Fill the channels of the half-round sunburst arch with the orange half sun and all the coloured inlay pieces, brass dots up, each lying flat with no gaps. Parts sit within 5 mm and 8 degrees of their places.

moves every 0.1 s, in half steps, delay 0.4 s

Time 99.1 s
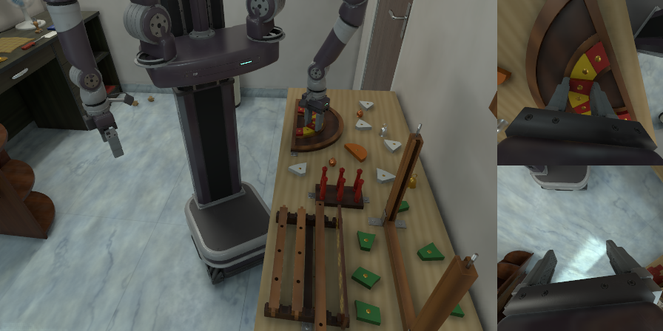C540 R392647455501600500559500419094e400521464 L558675516501600499434501575040e577553508

L500512502
L500504502
L500500502
L500500500
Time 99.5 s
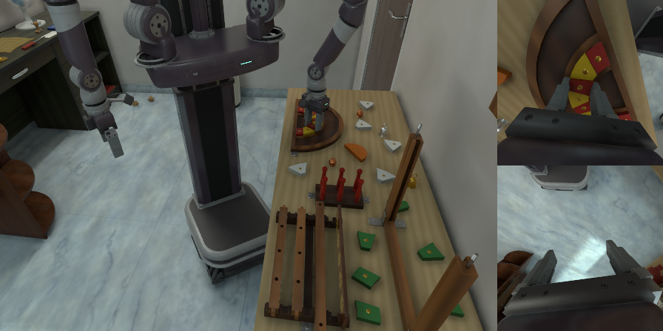C540 R392647455501600500559500419094e400521464 L558675516501600498434502575040e577553508

L500502500500498500500
L500508502
L500512502
L500514502
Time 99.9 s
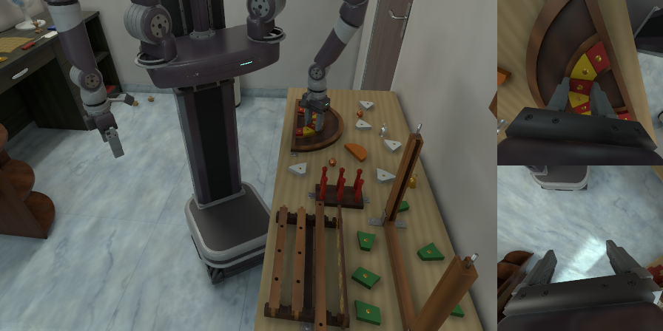C540 R392647455501600500559500419094e400521464 L558675516500600500434500575040e577552508

L500516502
hold
L500516502
hold
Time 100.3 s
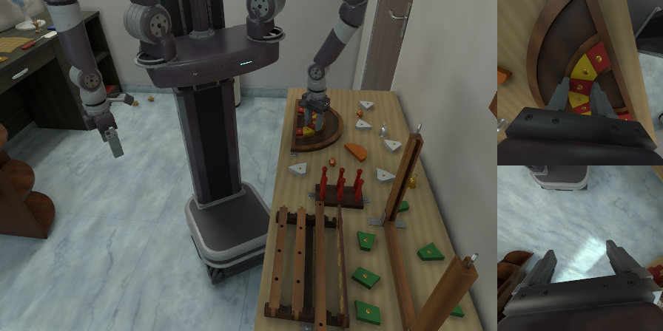C540 R392647455501600500559500419094e400521464 L558675516501600499433502575040e577553508

hold
L500512502
L500506502
L500498502
